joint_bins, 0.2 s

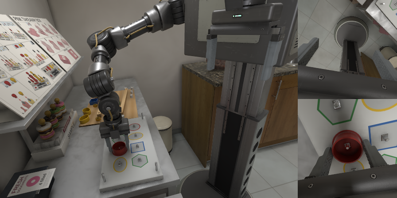R joints 73 26 -106 87 -66 -14 88, 497 -205 45, 0 0 -100, -89 46 0, 61. L joints 138 17 -115 144 -48 21 -146, 321 138 396, 0 0 -100, 0 -100 0, 110. Torso joints 898. Base. Camera 681 302 506, -52 -73 -44, -79 61 -8

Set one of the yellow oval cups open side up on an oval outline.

131 129 129 132 125 129 131 165 128 128 128 128 128 128 128 255 128 128 128 128
